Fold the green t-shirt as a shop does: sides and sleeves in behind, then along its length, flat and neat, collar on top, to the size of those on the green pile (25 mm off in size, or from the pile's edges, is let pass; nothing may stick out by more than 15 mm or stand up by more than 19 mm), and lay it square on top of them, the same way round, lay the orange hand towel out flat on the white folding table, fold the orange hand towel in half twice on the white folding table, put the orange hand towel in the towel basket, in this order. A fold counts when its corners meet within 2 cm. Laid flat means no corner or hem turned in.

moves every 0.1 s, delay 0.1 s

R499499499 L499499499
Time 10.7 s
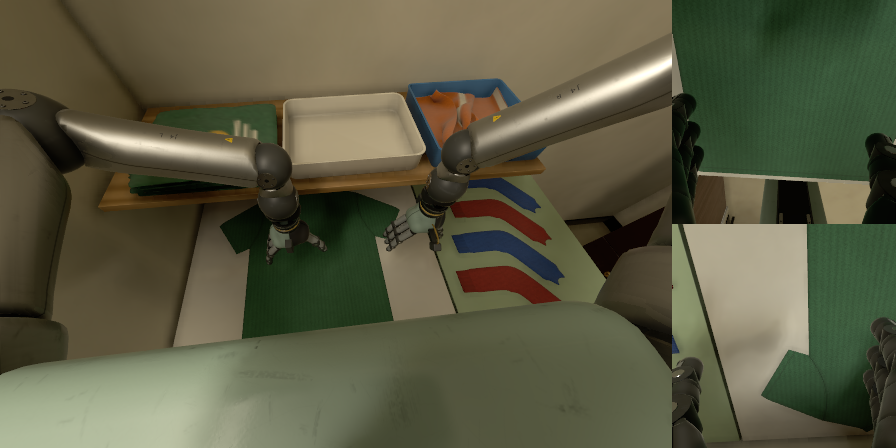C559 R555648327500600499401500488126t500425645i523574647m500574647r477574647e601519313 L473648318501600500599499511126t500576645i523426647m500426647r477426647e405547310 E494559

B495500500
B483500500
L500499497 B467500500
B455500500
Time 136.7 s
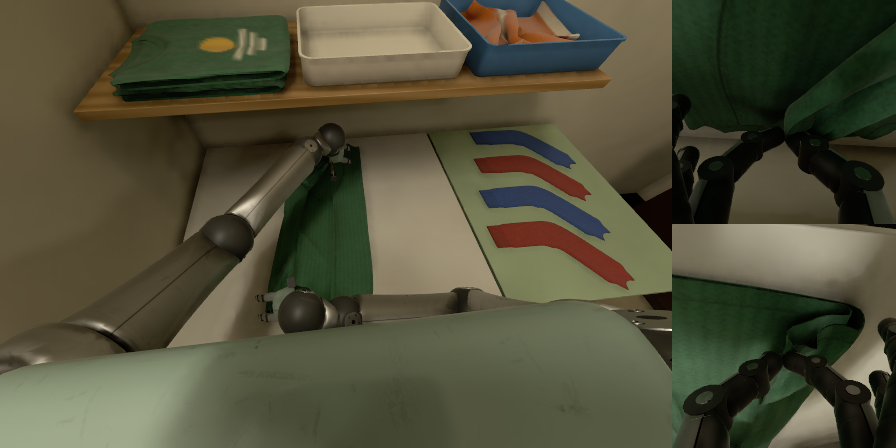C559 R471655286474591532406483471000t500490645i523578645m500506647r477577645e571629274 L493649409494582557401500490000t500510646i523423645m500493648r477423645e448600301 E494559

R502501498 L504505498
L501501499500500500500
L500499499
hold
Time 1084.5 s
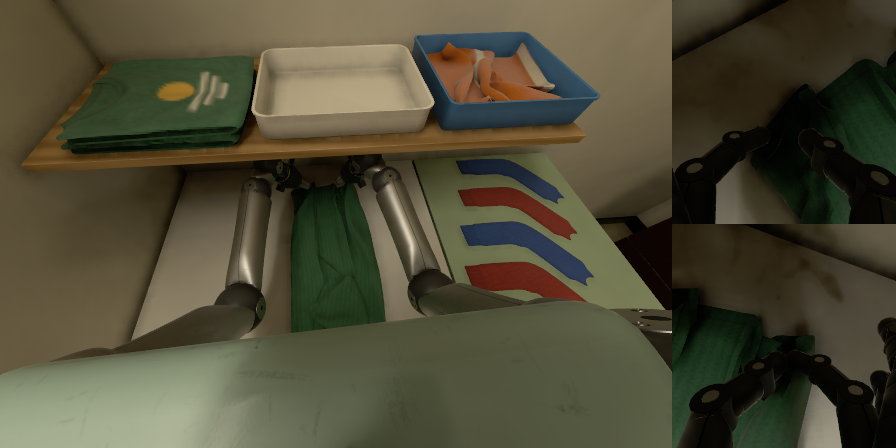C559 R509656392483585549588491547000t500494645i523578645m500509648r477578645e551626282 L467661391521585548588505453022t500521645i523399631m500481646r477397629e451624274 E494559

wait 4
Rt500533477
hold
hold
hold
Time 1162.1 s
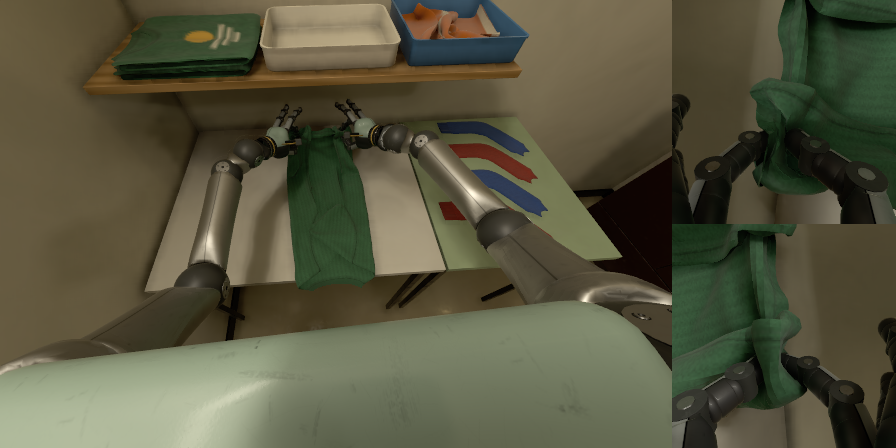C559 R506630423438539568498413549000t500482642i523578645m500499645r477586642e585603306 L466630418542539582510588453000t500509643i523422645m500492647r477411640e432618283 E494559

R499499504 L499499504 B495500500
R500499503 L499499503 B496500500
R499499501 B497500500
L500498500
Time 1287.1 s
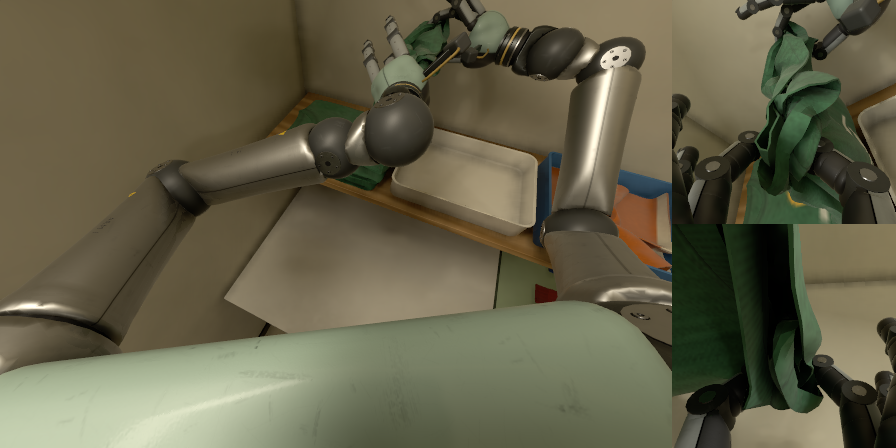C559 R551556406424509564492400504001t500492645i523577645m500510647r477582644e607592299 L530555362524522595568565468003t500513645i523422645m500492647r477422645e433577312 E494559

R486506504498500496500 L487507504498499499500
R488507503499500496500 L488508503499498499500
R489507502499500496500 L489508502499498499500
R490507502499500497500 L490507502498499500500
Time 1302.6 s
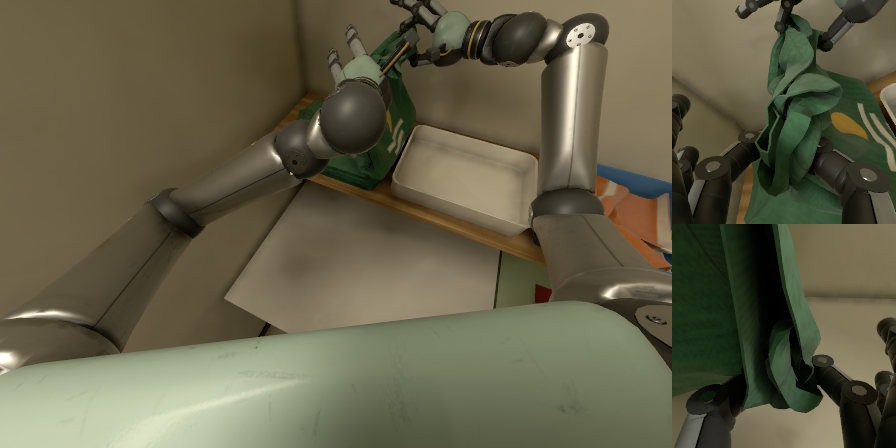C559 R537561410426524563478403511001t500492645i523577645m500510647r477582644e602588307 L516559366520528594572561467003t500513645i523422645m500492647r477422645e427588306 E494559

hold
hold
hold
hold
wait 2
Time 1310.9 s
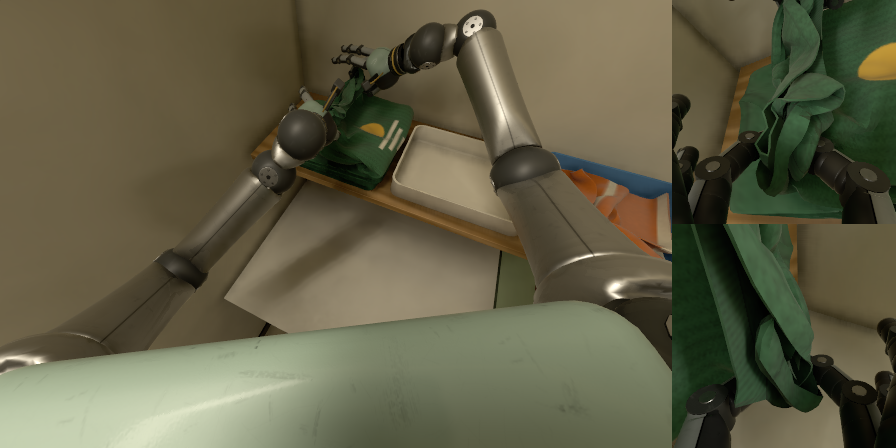C559 R513591423443560555443422526001t500492645i523577645m500510647r477582644e582577322 L491590379510549587579550463003t500513645i523422645m500492647r477422645e422612287 E494559

R489507503498500495500 L490508503497498499500
R489507503498500495500 L489509504497498499500
R488508503497500494500 L489509505497498499500
R488507504497500494500 L489509505497498499500
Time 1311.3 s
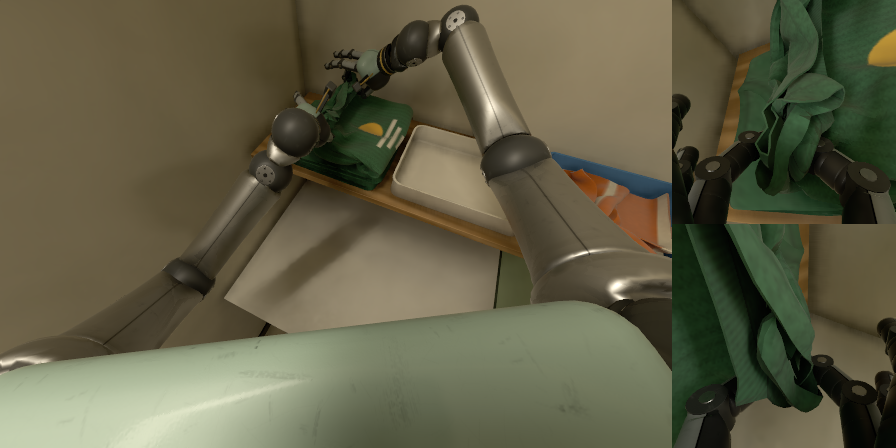C559 R509595426448567553437428529001t500491645i523577645m500510647r477582644e575572325 L486595382508554584580547462003t500513645i523422645m500492647r477422645e426616284 E494559

R488507504498500494500 L489508504497499499500
R488507503498500494500 L488508504496499499500
R488506503498500494500 L489508503496498499500
R489506503498500495500 L491507503497498500500
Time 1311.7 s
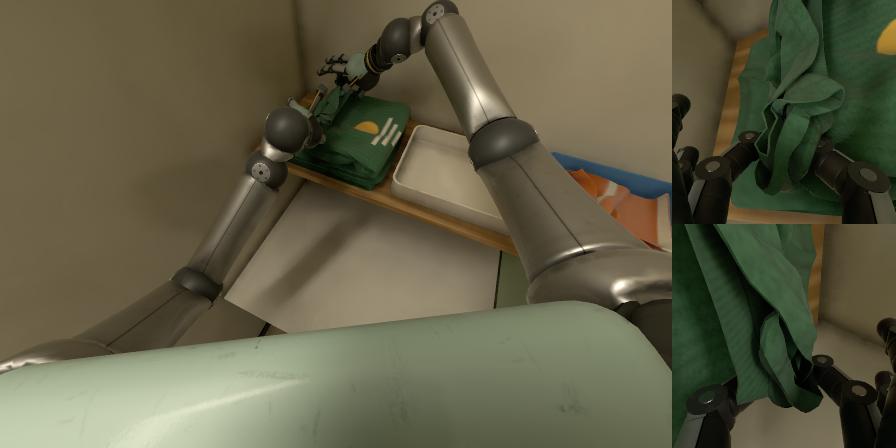C559 R504599428453572550432434531001t500491645i523577645m500510647r477582644e569568327 L482599384508558581581544461003t500514645i523422645m500492647r477422645e429618281 E494559

R490505502498501495500 L491506503498499500500
R491505502498501495500 L491506503497499499500
R492504502498500496500 L492505502497499499500
L495503501
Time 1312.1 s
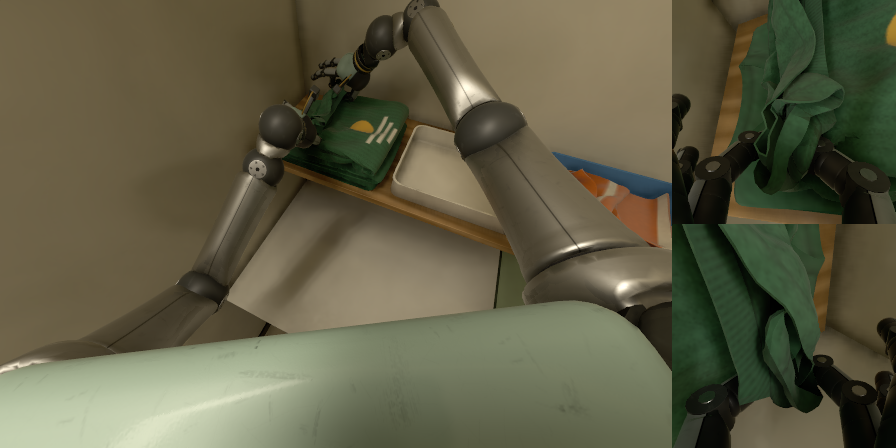C559 R500602430459577548427440534001t500491645i523577645m500510646r477582644e561562329 L478602386506561579582542461003t500514645i523422645m500492647r477422645e432619280 E494559

R498500498500500499500
R500499497
hold
hold
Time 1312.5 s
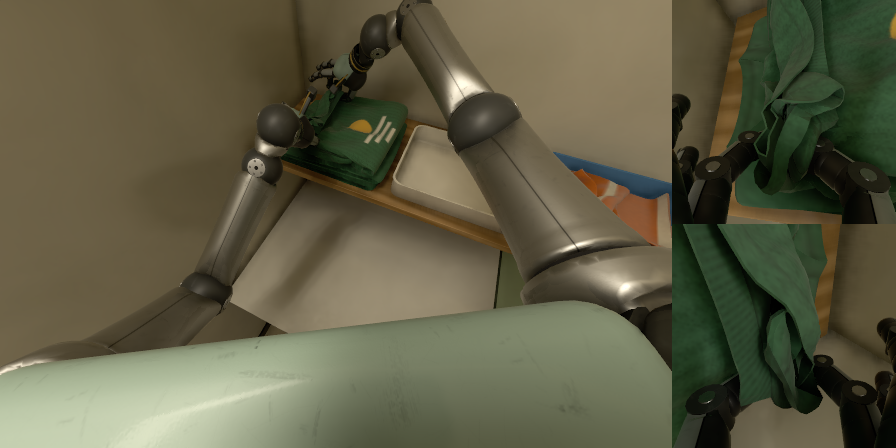C559 R499603430460579547426442534001t500491645i523577645m500510646r477582644e558559329 L477603387506562578582541461003t500514645i523422645m500492647r477422645e433620280 E494559

hold
R500499497
hold
R501499497
hold
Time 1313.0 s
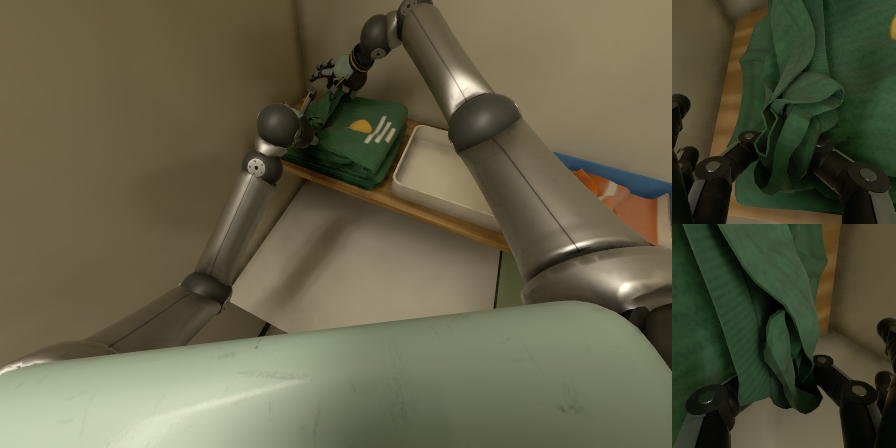C559 R499603430460579547426442534001t500491645i523577645m500510646r477582644e558560329 L477603387506562578582541461003t500514645i523422645m500492647r477422645e433620280 E494559

R500499497
hold
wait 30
R500500497 L500500498
R501501497 L501501497
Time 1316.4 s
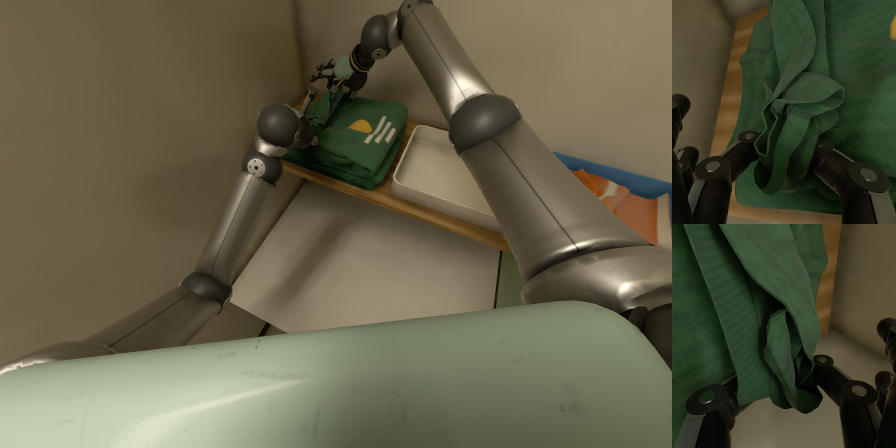C559 R499603430460579547426442534001t500491645i523577645m500510646r477582644e558560329 L477603387506562578582541461003t500514645i523422645m500492647r477422645e433620280 E494559

R502503497 L503502497
R502503496 L503503497500499501500
R503503496 L503503497
R503503496 L503503497
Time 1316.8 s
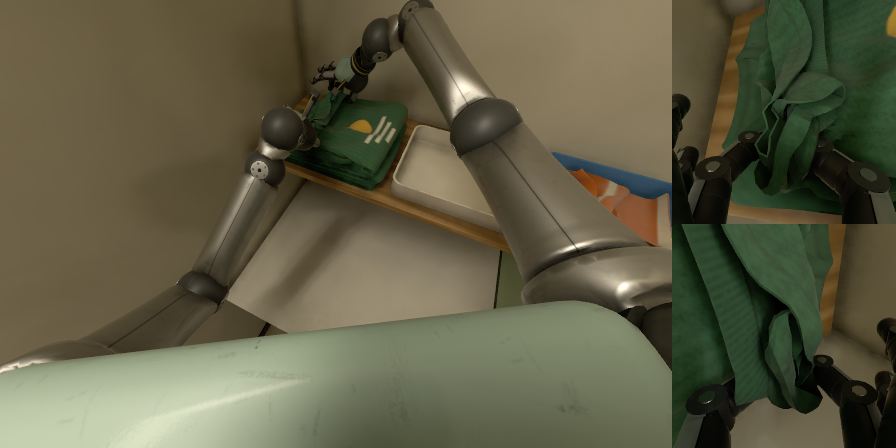C559 R500604430460579547426442534001t500491645i523577645m500510646r477582644e559561329 L478604386505562578582542462003t500513645i523422645m500492647r477422645e431619280 E494559

R502503496 L503502497
R502502497500500499500 L502502497
hold
hold
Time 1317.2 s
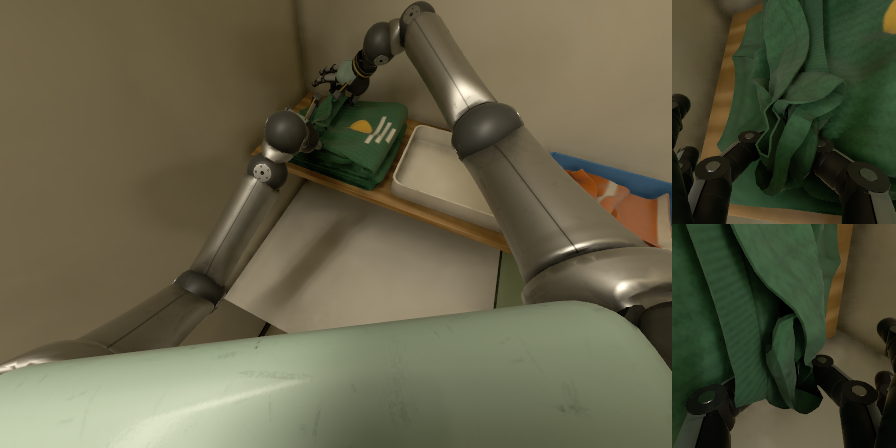C559 R501605429461579547426443535001t500491645i523577645m500510646r477582644e561563329 L479605385505562578582542462003t500513645i523422645m500492647r477422645e430619280 E494559

hold
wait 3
R499499498 L500499499501500501500
R498498498500500501500t500527483i500505498m500461473r500504498 L499499499t500472484i500495498m500539472r500495498
R498498499t500508493i500513493m500483490r500511493 L498498500t500489494i500485492m500516490r500487493
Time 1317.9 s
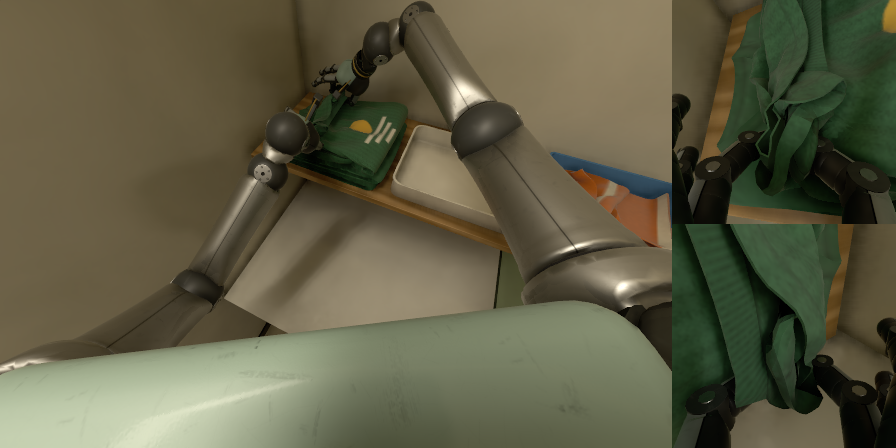C559 R501605429460579547426442535001t500491645i523578645m500510647r477583644e560563329 L479605386504561579582543462003t500514645i523422645m500492647r477422645e428618281 E494559

R498498499t500491499i500519489m500505499r500515490 L498498499500500500500t500505499i500481489m500493499r500479487
R498498498501500501500t500487500i500517489m500511500 L498498499501500501500t500508500i500483489m500488500
R498498498t500486501i500512492m500512501r500510492 L498498500t500509500i500487490m500487500r500488491
R498498499i500508494m500510501r500508493 L498498500t500508500m500489500r500493494
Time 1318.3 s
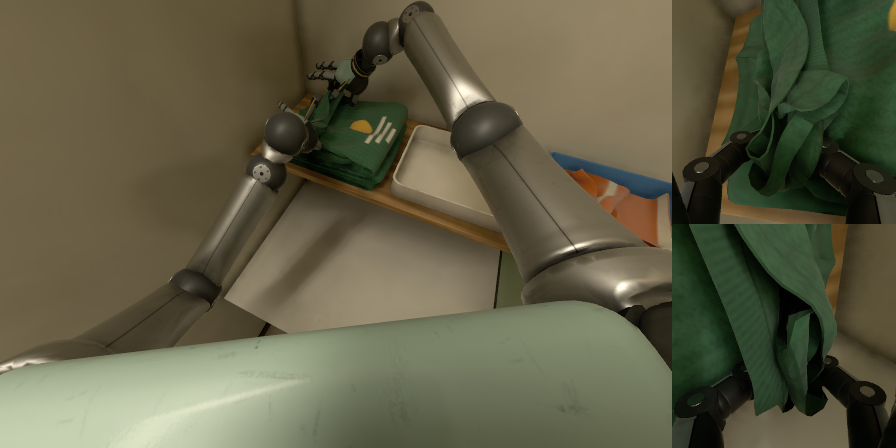C559 R500605430459578548427441534018t500482645i523597634m500518646r477597634e560563329 L478605386504561579581544462019t500519645i523402633m500482647r477402633e428618281 E494559

R497497499500500501500t500493500i500506496m500503500 L498498499500500501500t500503500m500496500r500495496
R497498498 L498498499m500501500
R498498498501500501500m500498500 L498498499501500501500t500499500m500502500
R499498498t500504499m500495499r500500501 L499499499t500492498i500503503m500511497r500503503
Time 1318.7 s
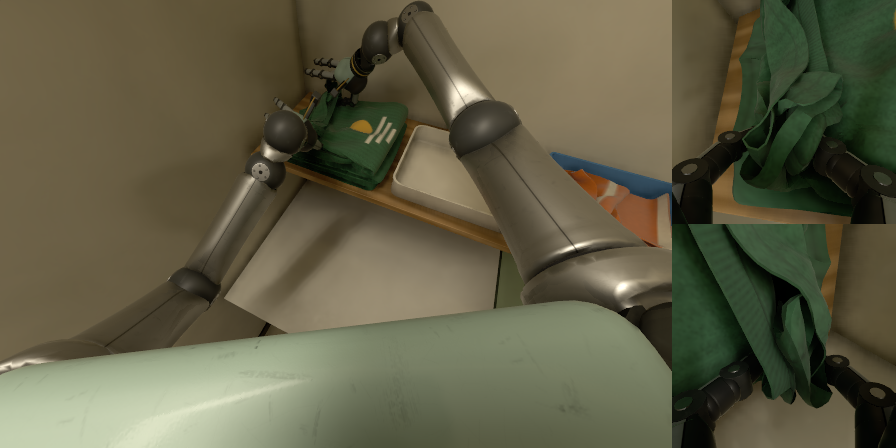C559 R499604430459578548427440534028t500476645i523602630m500521646r477602629e559562329 L478605386503561579581545462026t500522645i523398629m500479646r477397629e427618281 E494559

Rt500511497i500498502m500487495r500496504 Lt500487495i500506505m500518493r500506505
R499498498t500517495i500495504m500479492r500494505 Lt500487496r500506505
Ri500492506r500492506 Lt500493498i500506505m500507498r500506505
Rt500507498i500493506m500493498r500493505 Lt500498500i500506505m500500501r500506505
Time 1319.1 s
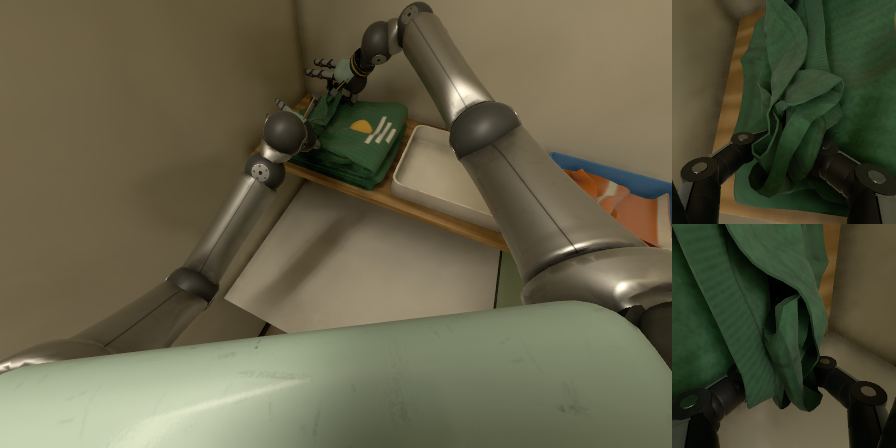C559 R499604430458577548428440534004t500485642i523599633m500507642r477598633e560563329 L478604386503560580581546463007t500515642i523403634m500489643r477402633e426618281 E494559

R498499498500500501500t500503500i500494505m500500501r500494505 L498499500500500501500t500500501i500507505m500498502r500506505
R495499500501500503500t500501501i500493504m500502502r500493504 L495499501500500502500i500504503m500498501
R493499501502500503500t500500501i500496503m500504502r500493504 L493499501501500503500t500500501i500500499m500498501r500500499
R493499501502500503500i500500499m500503502r500497502 L493499502501500503500i500498499r500497497
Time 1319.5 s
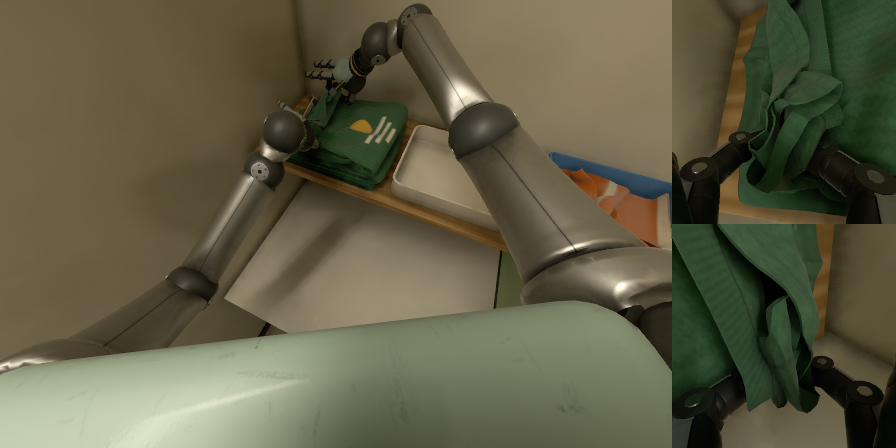C559 R498604431456576549429438533006t500486643i523590639m500509643r477590639e559563329 L476605387501560580580547463012t500516644i523409638m500486645r477408638e426617282 E494559

R492499501502500504500i500506496m500503502r500499501 L493498502501500502500i500498498m500499501r500495496
R492499501502500504500t500500501i500508494r500503499 L492498502501500503500i500498498r500493495
R492499501502500504500i500508494m500502501r500504497 L492499502501500503500i500495496r500493494
R492498501502500504500i500507495r500505496 L492499503501500503500r500494495
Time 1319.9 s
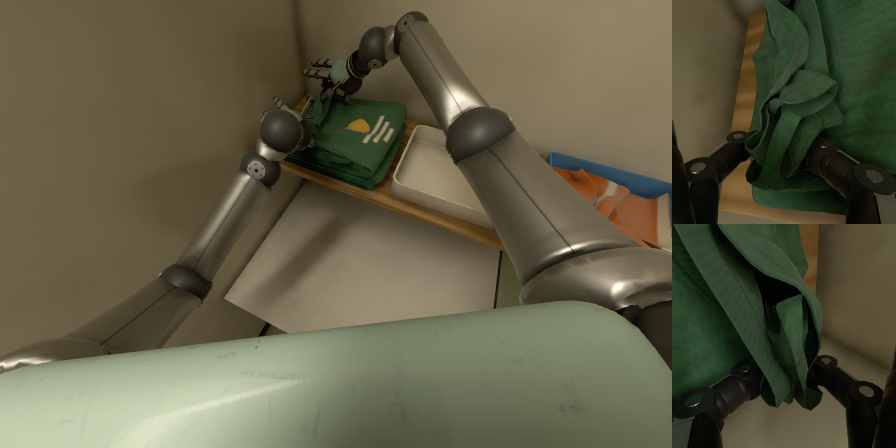C559 R494604433452572551433433532010t500485644i523592638m500513646r477590639e559565329 L473604388499559581577552463014t500516644i523409638m500484646r477406636e423616282 E494559

R491499501502500505500i500506495r500507494 L491499503501500503500i500492493r500496496
R491499502503500505500i500505496r500509493 L491498502502499504500r500498499
R492499502503500505500i500504497 L491498502502499504500i500497497
R492498501503500505500i500501499 L492498503501500504500
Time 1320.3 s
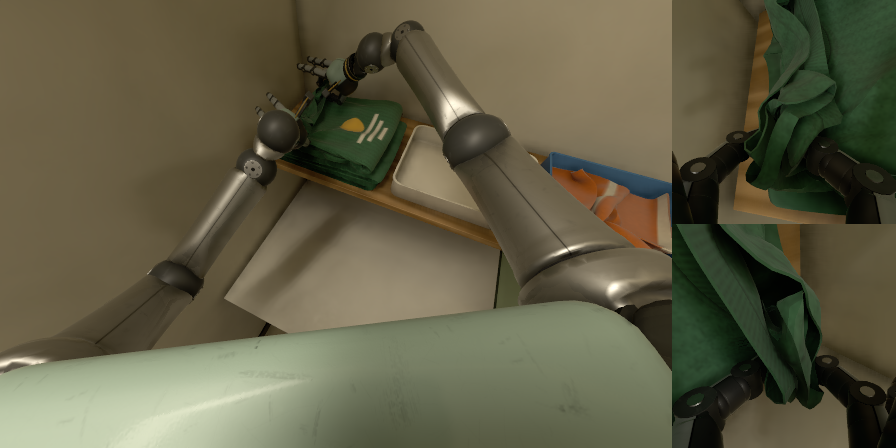C559 R490604434447566553438427529011t500485645i523599632m500514646r477596635e558568328 L469604390495557582575557465014t500516644i523404635m500484646r477401632e418613284 E494559

R492498501503500505500i500501499r500505496 L492499502501500504500i500495496r500500499
R493499501502500505500 L492498502502500504500r500499499
R493499501502500505500i500503497 L492498502502500504500
R493499501502500504500 L493499502502500504500
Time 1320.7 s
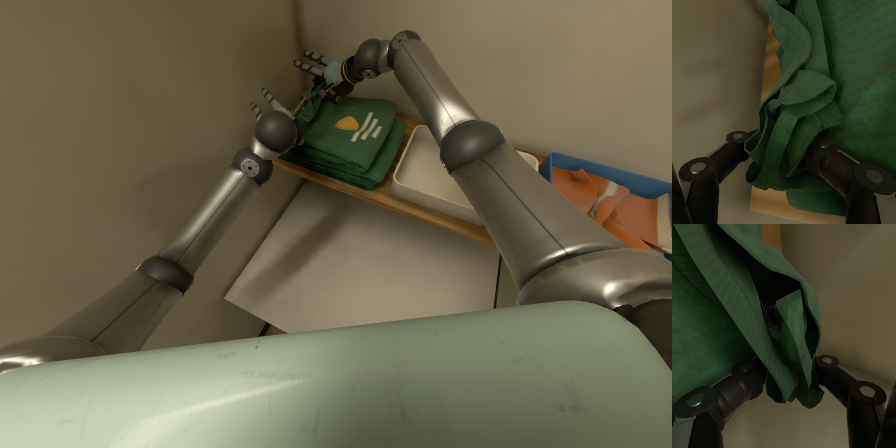C559 R487604436442560555444422527011t500485645i523598634m500514646r477600632e558570327 L466604392491555583571562466014t500516644i523400632m500484646r477400631e414611285 E494559

R493498501502500504500r500501499 L493499502501500504500
R493498501503500504500 L493498502501500503500e491491505
R494499500502500504500 L494498501501499503500e491491505
R495499500502500504500i500505496 L494498501502499503500e494493503
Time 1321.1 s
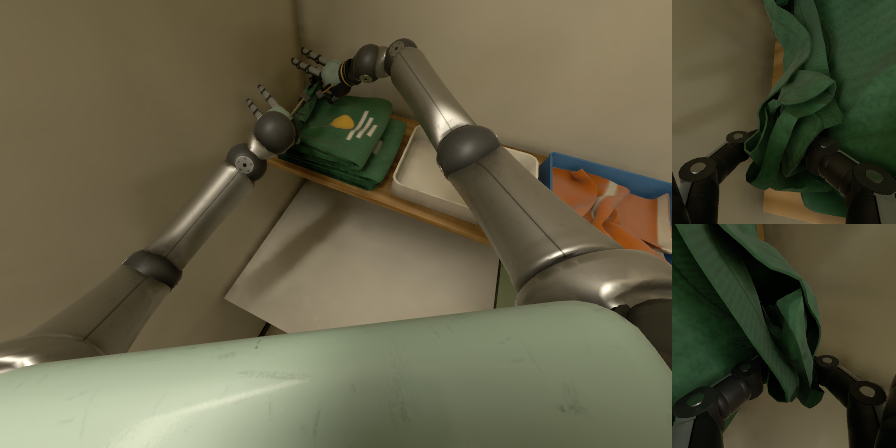C559 R484603437439555557448418524011t500485645i523596635m500514646r477599632e557572327 L463603393488553584568566468014t500516644i523399631m500484646r477400631e409607286 E494559

R495498500502500504500 L496499501501500503500e496495502
R495498499502500503500 L495499501501500503500e495494503
R497498499501500502500 L496499500501500502500
hold
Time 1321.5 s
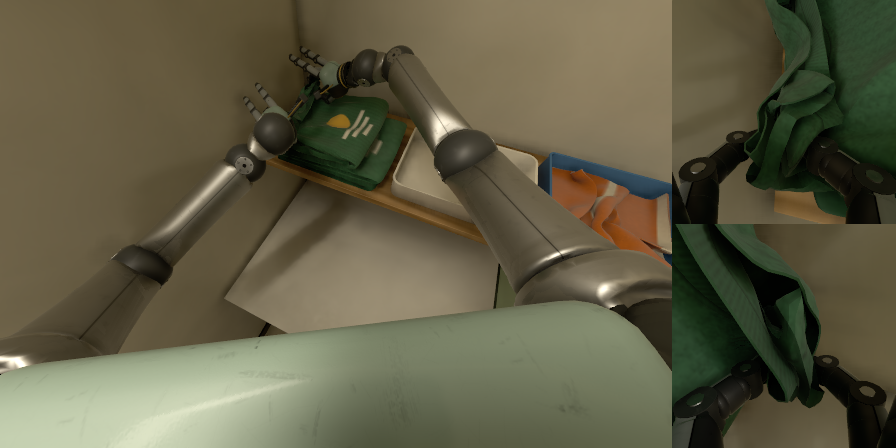C559 R482603438437551558452415523011t500485645i523601631m500514646r477599632e556573326 L461603394486551585565569469014t500516644i523399631m500484646r477400631e407605287 E494559

hold
hold
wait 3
L501499499
hold
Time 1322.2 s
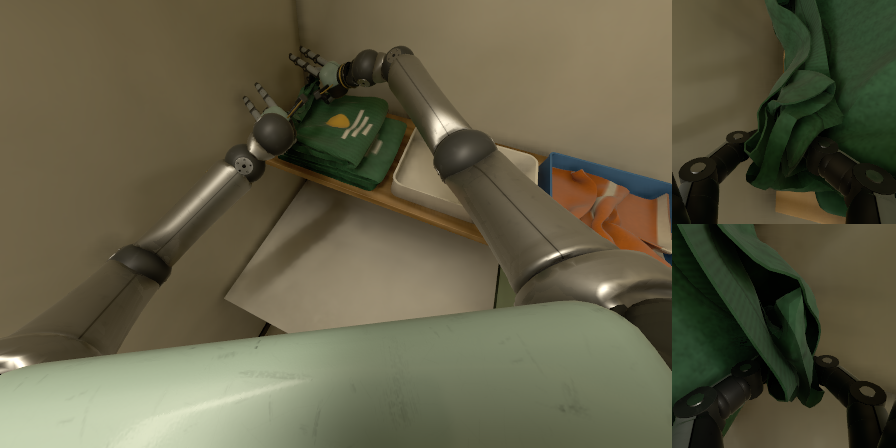C559 R482603438437551558452415523011t500485645i523601631m500514646r477599632e556573326 L461603394486551585565569469014t500516644i523399631m500484646r477400631e407605287 E494559

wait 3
R501500497 L501500498
R502501497500500499500t500507497i500499500m500489496 L502500497500500499500t500493498m500511496r500501501
R502501497t500518491i500497502m500473486r500499500 L502500497t500482492i500502502m500527486r500504504
R502500496500501499500t500528484i500495504m500461473r500497503 L502501498499500499500t500472484i500505504m500540473r500506505
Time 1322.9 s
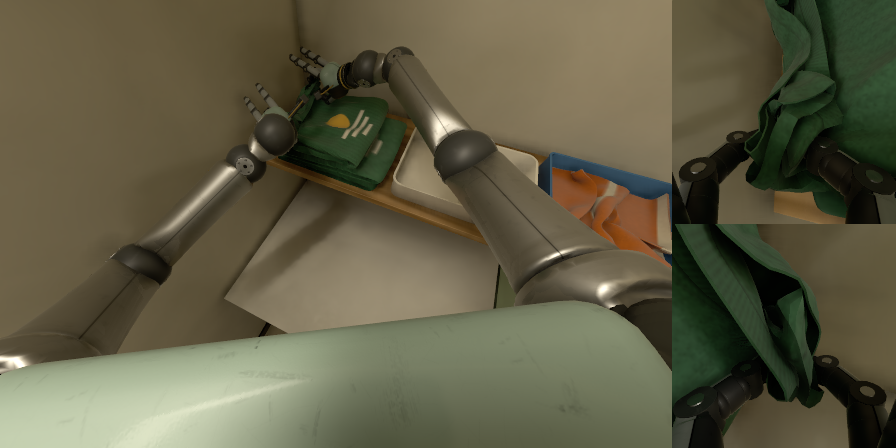C559 R482604438437552558451416523009t500486644i523601631m500512646r477599632e556573326 L462603394486551585566569469012t500515644i523399631m500485646r477400631e407605287 E494559

R503501496499501499500t500529482i500494505m500461471r500494504 L502501498499500499500t500470482i500508506m500540471r500506505
R502501497499500499500i500494505m500462472r500495504 L502501498i500507505r500506504
R501500497t500528483i500493505r500495504 L501500498500500499500i500507505r500504503
Ri500493504r500493504 Li500507504r500503502
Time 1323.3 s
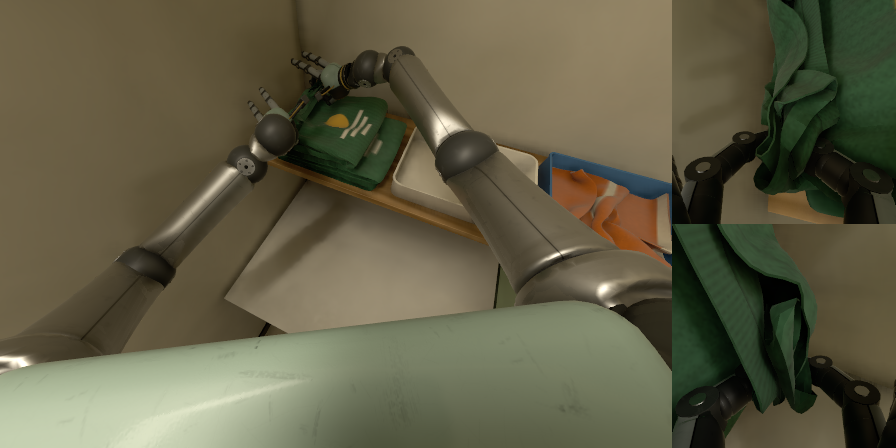C559 R483604438438553558450417524001t500489643i523595636m500507643r477593637e557574326 L463604393487552584567568468004t500512643i523406636m500490643r477407637e408606287 E494559

Ri500493504r500496503 Li500507504r500505503
Ri500493504r500497502 Li500507504r500503502
Ri500493504r500496502 Li500507504r500503502
Ri500493504r500499501 Li500507504r500503502
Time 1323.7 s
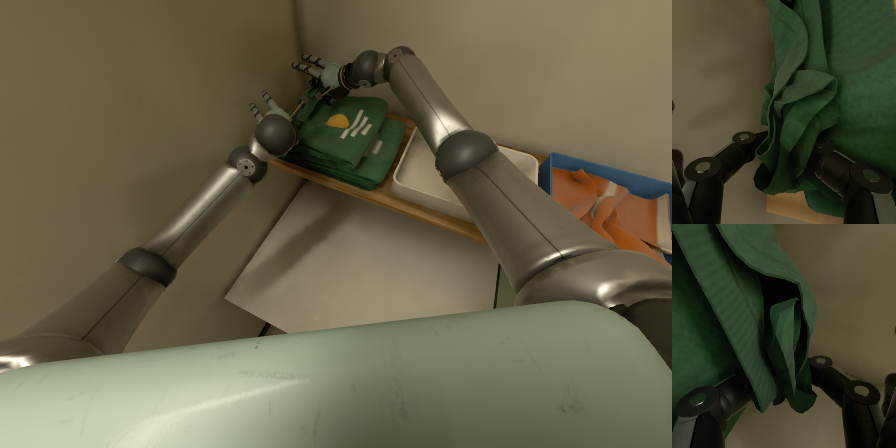C559 R483604437438554558450417524001t500489643i523586641m500507643r477588641e557574326 L463604393487553584567567468004t500512643i523415642m500490643r477412640e409607286 E494559

Ri500494503r500499500 Lr500502501
Rr500498501
Ri500497501r500499500
Rr500497501 Li500501500r500502501
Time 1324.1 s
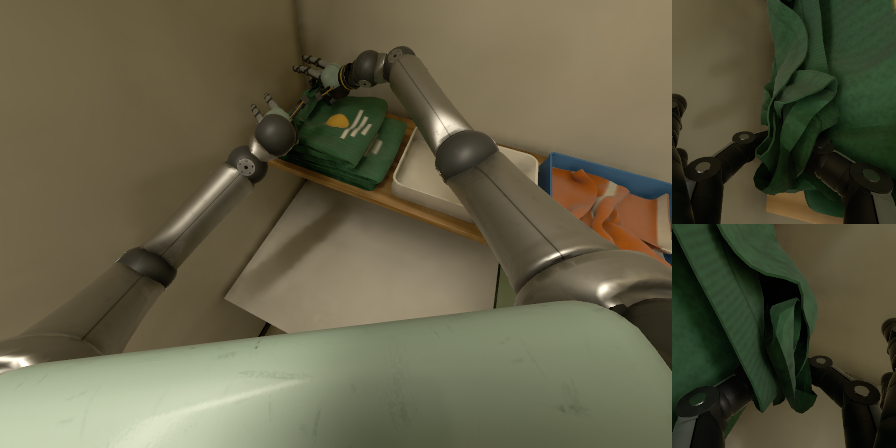C559 R484604437438554558450417524001t500489643i523579645m500507643r477585642e557574326 L463604393487553584567567468004t500512643i523420645m500490643r477414642e409607286 E494559

Rr500497501
Rr500496502 Li500501500r500503501
R500498497500500499500r500495502 L500498498i500501500r500502501
R504494496500500498500 L503494497500501498500r500502501
R507490495500500498500 L506490496501501495500r500503501
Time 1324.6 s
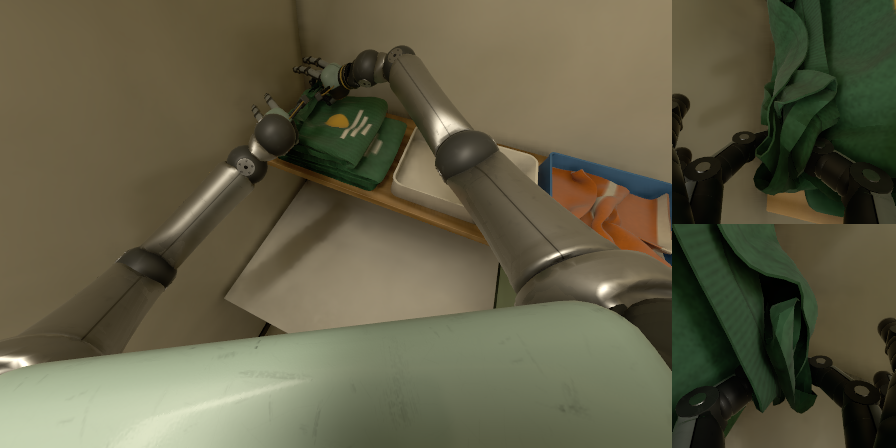C559 R484604437439555557449417524001t500489643i523578645m500507643r477579645e558573326 L463604393488553584568566468004t500512643i523422645m500490643r477417643e410607286 E494559

R510488494499500497500 L508488495501502494500m500539473
R510486493499500497500 L509486494501502494500
R511485492499500497500 L509486493500502493500r500502501
R511485492498500497500 L509485494501502493500r500502501
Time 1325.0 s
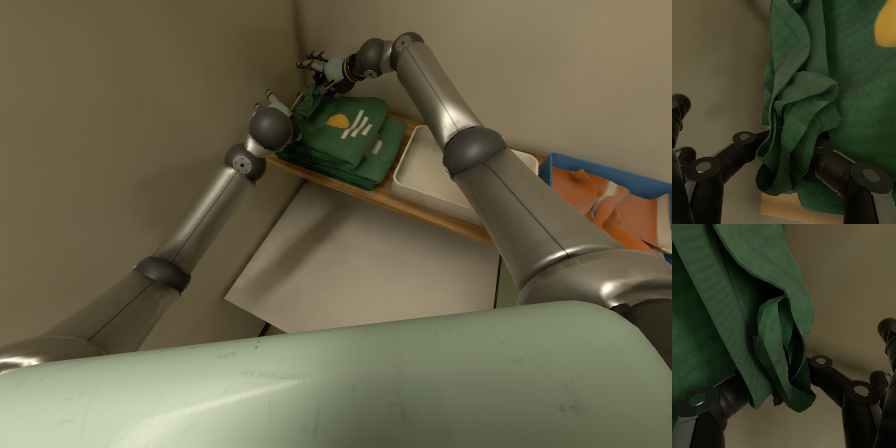C559 R488599435441558557446420525001t500489643i523578645m500507643r477578645e561572327 L467598391496553585573560466004t500512643i523423645m500490643r477421644e416613284 E494559

R512485493498500496500 L511485494501503493500
R512485493498499496500 L511484493501503493500
R512483492498499496500 L512484492501502492500
R512482491 L512483492501502492500
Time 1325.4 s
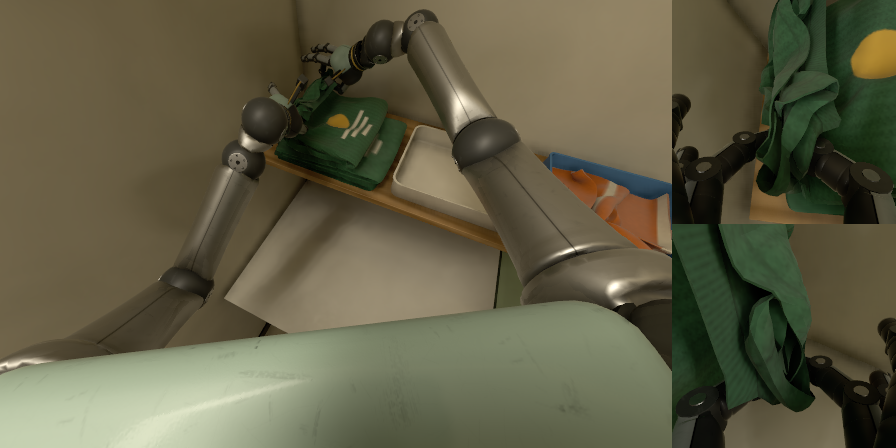C559 R493593433444562555442423527001t500489643i523578645m500507643r477578645e563569327 L471593389504552585577553464004t500512643i523423645m500491643r477422645e424617282 E494559

R513483491501500501500 L512483492502502496500
R514484491502500504500 L513483492503502499500
R513485491502500506500 L512484492504502500500
R512486492503500506500 L512485492504502500500
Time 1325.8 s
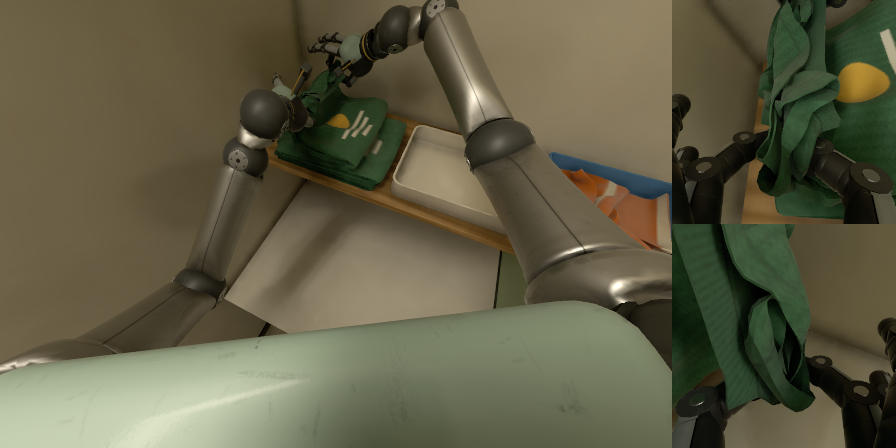C559 R498586430443560556444422526001t500489643i523578645m500507643r477578645e568569327 L476586386509549587578550463004t500512643i523423645m500491643r477422645e430618282 E494559

R512486492503500505500 L511485492504502501500
R511487491503500505500 L511485492503502501500
R510487492502500506500 L511486492503502500500
R510488492502499505500 L511487492503501500500
